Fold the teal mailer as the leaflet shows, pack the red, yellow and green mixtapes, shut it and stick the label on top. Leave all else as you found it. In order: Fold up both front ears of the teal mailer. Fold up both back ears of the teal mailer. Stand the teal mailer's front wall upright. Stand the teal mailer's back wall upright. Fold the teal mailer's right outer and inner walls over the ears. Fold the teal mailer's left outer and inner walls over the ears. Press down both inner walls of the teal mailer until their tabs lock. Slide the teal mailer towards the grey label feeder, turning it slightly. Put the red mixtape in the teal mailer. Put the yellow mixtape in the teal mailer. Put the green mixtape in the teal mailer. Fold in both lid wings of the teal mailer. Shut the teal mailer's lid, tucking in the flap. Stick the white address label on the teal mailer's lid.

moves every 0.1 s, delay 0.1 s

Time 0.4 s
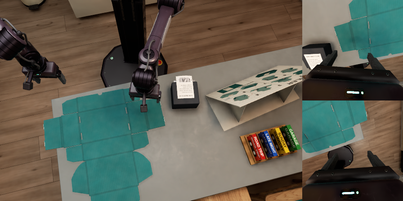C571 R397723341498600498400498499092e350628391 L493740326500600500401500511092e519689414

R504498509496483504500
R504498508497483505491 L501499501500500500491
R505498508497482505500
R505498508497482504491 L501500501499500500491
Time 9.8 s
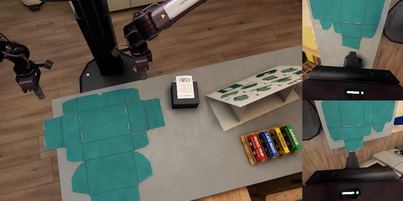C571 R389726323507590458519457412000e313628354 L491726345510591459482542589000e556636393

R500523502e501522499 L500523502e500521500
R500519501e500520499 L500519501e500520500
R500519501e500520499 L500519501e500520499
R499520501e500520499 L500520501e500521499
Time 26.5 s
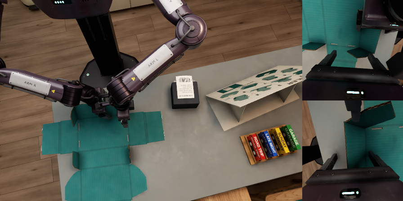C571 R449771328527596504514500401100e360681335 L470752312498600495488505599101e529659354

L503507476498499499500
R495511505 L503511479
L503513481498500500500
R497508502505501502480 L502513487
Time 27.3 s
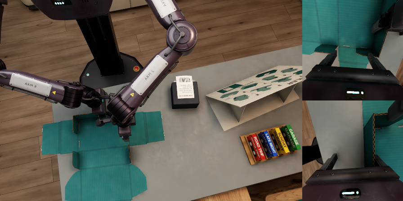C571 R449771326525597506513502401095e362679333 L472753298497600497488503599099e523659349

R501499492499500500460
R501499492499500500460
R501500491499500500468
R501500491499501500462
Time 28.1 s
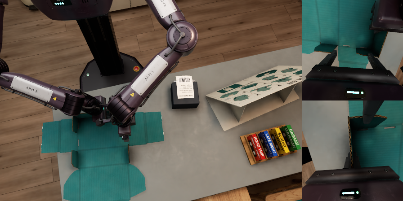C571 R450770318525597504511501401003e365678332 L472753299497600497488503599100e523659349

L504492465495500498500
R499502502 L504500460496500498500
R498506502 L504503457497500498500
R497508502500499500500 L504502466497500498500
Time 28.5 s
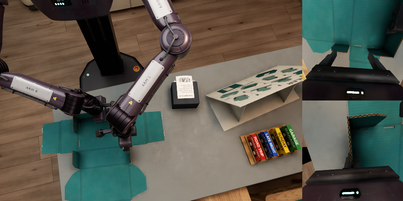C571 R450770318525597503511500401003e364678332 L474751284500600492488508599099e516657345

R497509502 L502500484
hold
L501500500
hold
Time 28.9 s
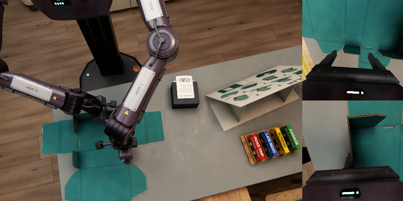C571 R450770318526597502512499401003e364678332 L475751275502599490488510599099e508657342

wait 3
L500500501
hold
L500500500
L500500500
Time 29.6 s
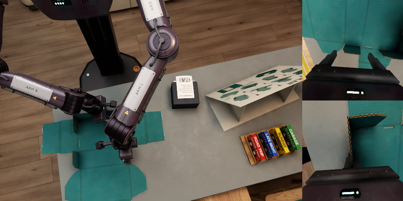C571 R450770318526597502512499401003e364678332 L475751274502599489488511599099e508657342

hold
L500501501
L499512501
L499525501500501500500
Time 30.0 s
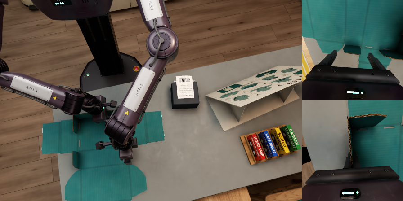C571 R450770318526597502512499401003e364678332 L475752274502599489488511599099e508658342

L499531501
L499529502
L499519506
L499505510
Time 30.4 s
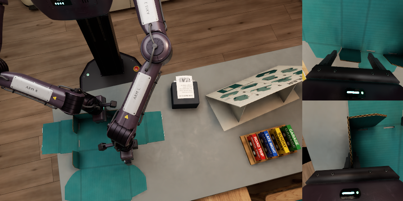C571 R450770318526597502512499401003e364678332 L475764275501599490489510599099e503664342

L500496511500500500500e509495501
L499492512502500500500
L498490515503500500500
L498489518504500501500
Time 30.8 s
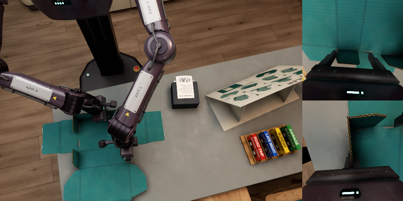C571 R450770318526597503512499401003e364678332 L474763278502599489489511599101e507663343

L499489519505500501500
L498490520506500500486
L497492521506500500500
L498494520506501501472
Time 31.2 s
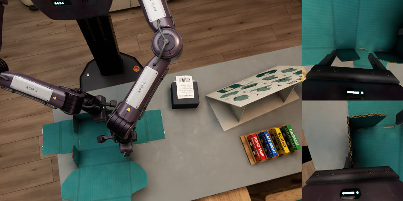C571 R450770318526597503513500401003e364678332 L474757283501600492488508599102e512660344

L499496518507501501500
L498498519507500500500
L498502521507500500500
L498505522507500501500
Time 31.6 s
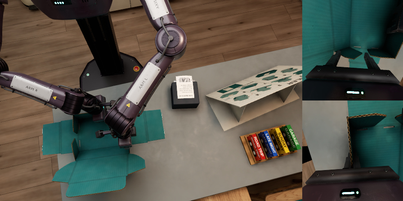C571 R450770318526597503513500401003e364678332 L473753288501600497489503599075e515658345

L498507523507500501500
L498509524507500501500
L499510525507500501500
L500509526e506501503
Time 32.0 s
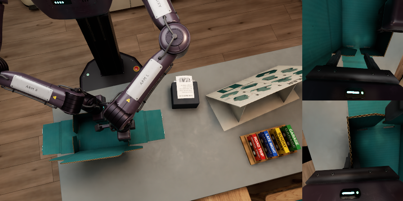C571 R450770318526597503513500401003e364678332 L472752296500600502488498599074e517659346

L501509519503500500500e505498502
L501509512501500500500e503498501
L501509508500500500500e502500501
L501510506500500499491
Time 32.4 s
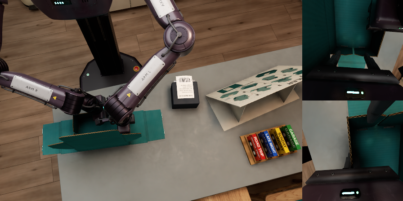C571 R450770318526597503513500401003e364678332 L471754301500600500488500599075e521657348

L502511505501500499500
hold
hold
hold
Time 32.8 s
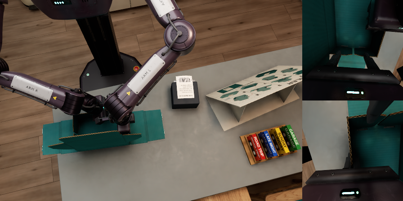C571 R450770318525597504513500401003e365678332 L471754301500600499488501599073e521657348

hold
hold
hold
R498505499
R498502499498501500519
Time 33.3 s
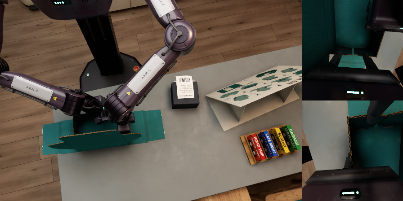C571 R450770318525597505513502401003e365678332 L471754302500600500488500599068e521657348

hold
hold
hold
R500500500
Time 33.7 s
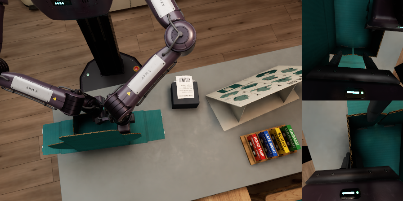C571 R449771318525597504513501401021e364678332 L471754302500600499488501599067e522657348

hold
R500496501
R500477501
R500457500
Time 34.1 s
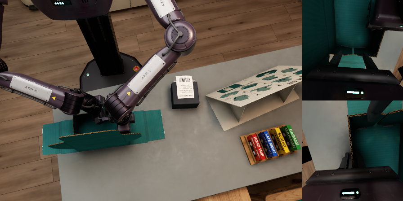C571 R449769318525597503512500401022e364678332 L471754302500600499488501599067e522657348

R498450499500502500500
R494453497500504499500e488479493
R482470492500510499500
R472488489499515499496
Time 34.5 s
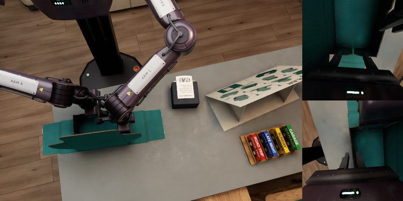C571 R447748317527596501507499400022e359670330 L471754302500600499488501599067e522657348

R468498488499517499500
R467500487499518498500
R467501487499518498500
R468501487498518499500
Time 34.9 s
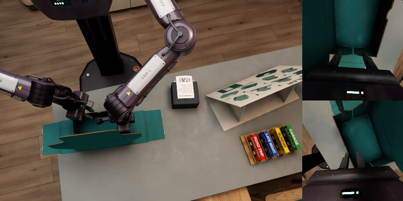C571 R432747311528596492480498402020e344669334 L471754302500600499488501599067e522657348

R469502487498518499500
R469501487498518498494
R468501487499518499500
R468501487499518499500
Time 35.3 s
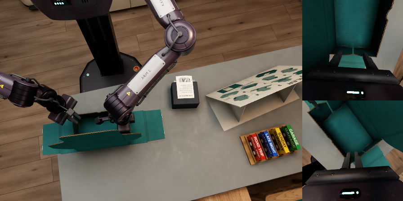C571 R418748305527595482453496412012e332669341 L471754302500600499488501599067e522657348

R468501487498518498500e480493515
R468501487498518498500
R469502487498518499500
R469504487498518499496
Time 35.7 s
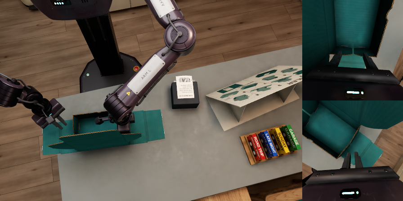C571 R403748299522594473431496428012e323666348 L471754302500600499488501599067e522657348

R468508487499518499500
R468512487499518499488
R469513487498518498500
R469513487498518498500
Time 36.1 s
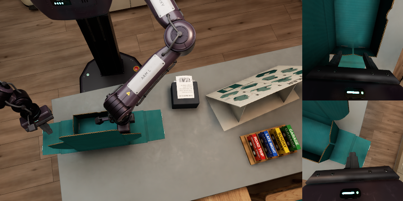C571 R389752293516593465413496451000e317665354 L471754302500600499488501599067e522657348

R468513487498517499500
R469513487498517499500
R469513487498518499500e498500503
R471512488498517499500
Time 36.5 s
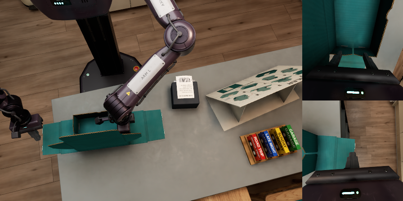C571 R374759287508591460403498476000e314666359 L471754302500600499488501599067e522657348

R483506492499510499500
R495502499
hold
hold
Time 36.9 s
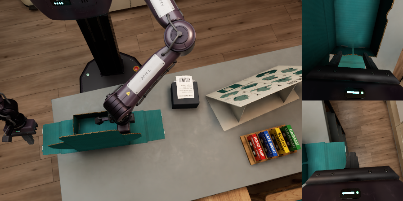C571 R368761284504591458401499488000e314666359 L471754302500600499488501599067e522657348

hold
hold
R502500500
R503500500
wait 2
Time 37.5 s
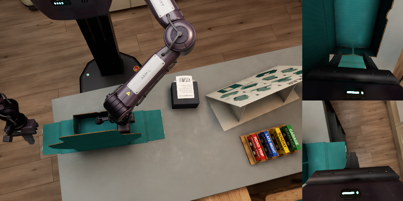C571 R368761284504591458401498488000e314666359 L471754302500600499488501599067e522657348

R504515498
R507529497500498500500
R506526499
R505515500
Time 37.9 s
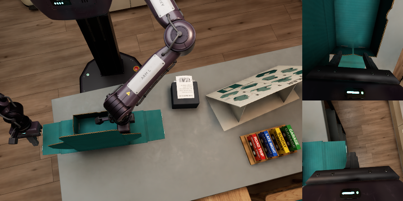C571 R370770283504591459401498487000e316669358 L471754302500600499488501599067e522657348

R507506502
R509501502
R509499501
R508499501
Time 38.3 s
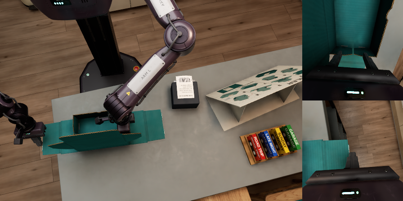C571 R372772283504591458401498486000e318672357 L471754302500600499488501599067e522657348

R506500501
R506499501
R506495501500499498500
R506491501
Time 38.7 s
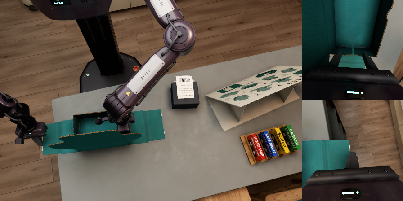C571 R373772284503591458401498487000e319672356 L471754302501600500488501599067e522657348

R507489501500500498500
R507488501
R509486501
R510485501e500495497
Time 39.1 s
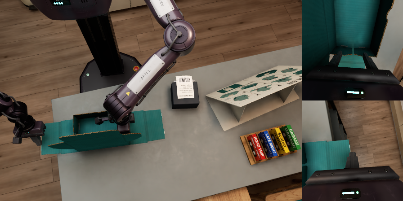C571 R373768284504591458401499487000e318671357 L471754302501600499488501599067e522657348

R512484502e500494496
R514484502
R516486502500499498500
R519487503500499496500
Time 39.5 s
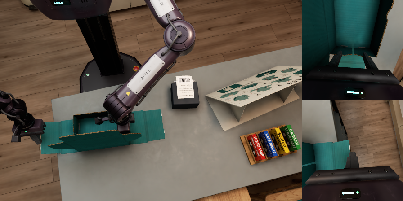C571 R376761284504591458401499487000e317668356 L471754302501600499488501599067e522657348

R522487503501499494500
R524487504502499492500
R527490504502500489500
R526496504503500487500
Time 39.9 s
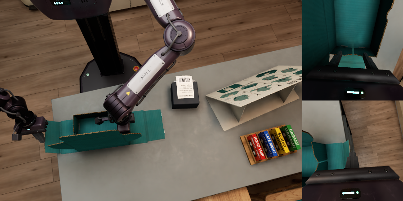C571 R384755285513590459401508487000e317667356 L471754302500600499488501599067e522657348

R517514502507499488500
R509532501511498489500
R505543501512497492500 L502510504501501500500
R504535500509498494500
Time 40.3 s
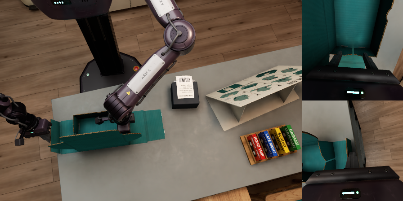C571 R390761285529591470404526487000e319670355 L471754302500600499488501599067e521657348

R504522500505499496500
R503504501502500497516e503500497
R503491501500500496500
R504483501500500494532
